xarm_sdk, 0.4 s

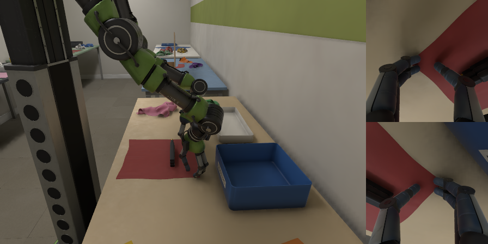R 473 -91 17, 0 0 -100, 85 -53 0, 27, tips 0 -23 145, 12 21 146, -12 21 146. L 416 151 17, 0 0 -100, -52 -85 0, 27, tips 0 23 145, 12 -21 147, -12 -21 146. Base. Camera 567 -796 524, -17 90 -40, 98 18 0
right.set_servo_cartesian([472.5, -91.3, 17.0, -180.0, -0.1, 58.2])
right.set_gripper_position(180)
right.move_thumb(0.0, -22.6, 145.5)
right.move_index(11.5, 21.2, 146.5)
right.move_middle(-11.5, 21.3, 146.5)
left.set_servo_cartesian([416.2, 150.8, 16.8, -179.8, -0.1, -31.6])
left.set_gripper_position(180)
left.move_thumb(0.0, 22.8, 145.3)
left.move_index(11.5, -21.1, 146.6)
left.move_middle(-11.5, -20.9, 146.4)
base.move(0.0, 0.0, 0.0)

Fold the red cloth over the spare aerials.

right.set_servo_cartesian([467.9, -90.0, 16.1, -180.1, 0.0, 58.2])
right.set_gripper_position(81)
right.move_thumb(0.0, -14.5, 145.4)
right.move_index(11.5, 13.4, 146.4)
right.move_middle(-11.5, 13.5, 146.4)
left.set_servo_cartesian([413.4, 147.4, 15.3, -179.9, 0.0, -31.7])
left.set_gripper_position(83)
left.move_thumb(0.0, 15.7, 145.7)
left.move_index(11.5, -13.2, 146.5)
left.move_middle(-11.5, -13.0, 146.4)
